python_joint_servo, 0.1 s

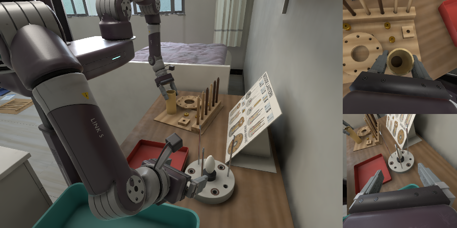R joints 13 59 56 31 -118 -67 -142, 507 -108 226, 5 82 -57, 100 -7 -1, 94. L joints 99 62 42 82 69 33 -8, 137 439 120, 55 -19 -82, -31 -95 1, 61. Torso joints 909. Base. Camera 666 -402 598, -46 72 -52, 86 51 -4
right.servo_j([0.232, 1.022, 0.983, 0.534, -2.064, -1.169, -2.480])
right.gripper.move(0.094)
left.servo_j([1.728, 1.084, 0.725, 1.428, 1.212, 0.577, -0.142])
left.gripper.move(0.061)
torso.move(0.909)
base.move(0.000, 0.000, 0.000)

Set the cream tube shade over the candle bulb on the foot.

right.servo_j([0.233, 1.025, 0.981, 0.533, -2.064, -1.169, -2.480])
left.servo_j([1.703, 1.054, 0.744, 1.447, 1.232, 0.573, -0.163])
left.gripper.move(0.056)
